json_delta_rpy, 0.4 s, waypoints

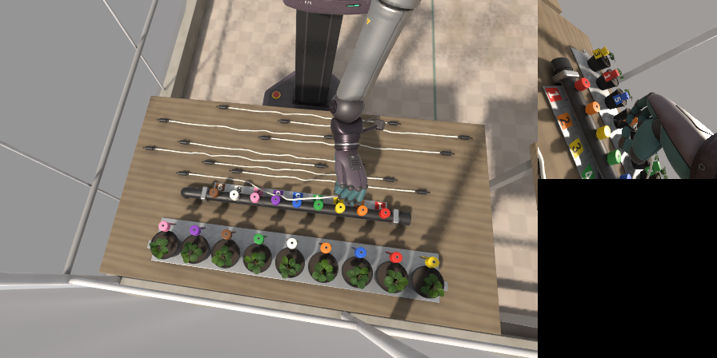R 643 119 114, 48 -20 -85, 81 48 34, 1, tips 19 35 107, 19 56 109, 6 46 62, -11 44 55, -22 42 50. Base. Camera 867 10 909, -30 -11 -95, -14 99 -7

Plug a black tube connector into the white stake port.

{"arm": {"position": {"x": 72.0, "y": -68.9, "z": 33.8}, "rotation": {"roll": -25.7, "pitch": -10.8, "yaw": 12.6}, "grip": 0.00, "thumb": {"thumb_x": 2.5, "thumb_y": 24.1, "thumb_z": -16.5}, "index": {"index_x": 5.1, "index_y": -23.0, "index_z": -17.5}, "middle": {"middle_x": 0.0, "middle_y": -0.5, "middle_z": 0.5}, "ring": {"ring_x": 0.2, "ring_y": -0.5, "ring_z": -0.6}, "little": {"little_x": -0.1, "little_y": -0.2, "little_z": 0.3}}}
